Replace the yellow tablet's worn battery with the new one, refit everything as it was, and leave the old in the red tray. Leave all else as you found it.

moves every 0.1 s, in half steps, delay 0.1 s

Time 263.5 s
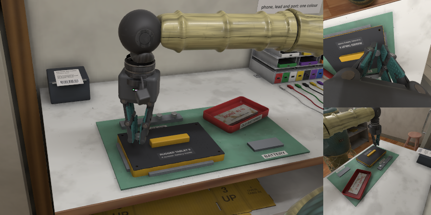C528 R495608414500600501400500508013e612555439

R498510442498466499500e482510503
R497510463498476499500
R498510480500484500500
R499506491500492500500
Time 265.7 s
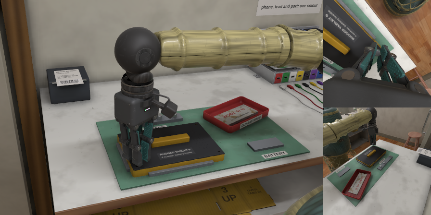C528 R495613405500600500440500420013e608566441

R499504502500466500500
R500504500500466500500e501512503
R501504498500466500500
R500504500500466500500
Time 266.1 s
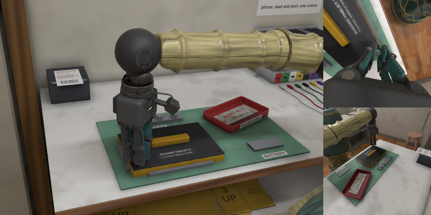C528 R495614405500600500463500407013e608568442

R500502500500466500500e499516504
R502504501500470500500
R500508500500482500500
R500508500
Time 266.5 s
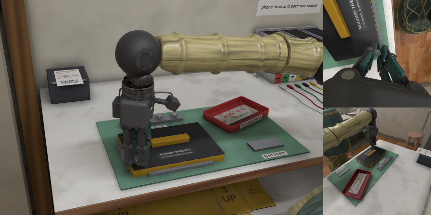C528 R495615406500600500486500401013e608571442

R500510500
R500510500
hold
hold
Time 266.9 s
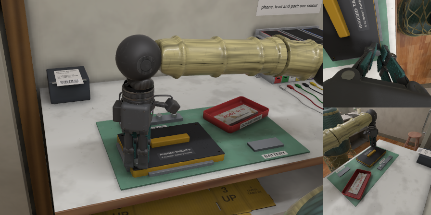C528 R495617406500600500487500401013e608571443

R500504500500542500500e503494499
R500504500500584500500e503484497
R500504500500600500500e504478495
R500504500500604500500e504476495
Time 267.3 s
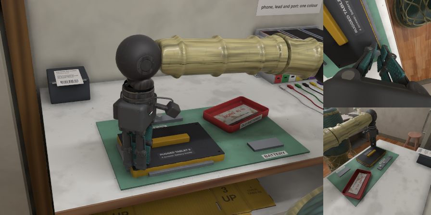C528 R495617406500600500449500414013e609568442

R498504499500606500500e502474494
R498504499500606500500e500474494
R500504500500604500500
R500504500500604500500e503466490
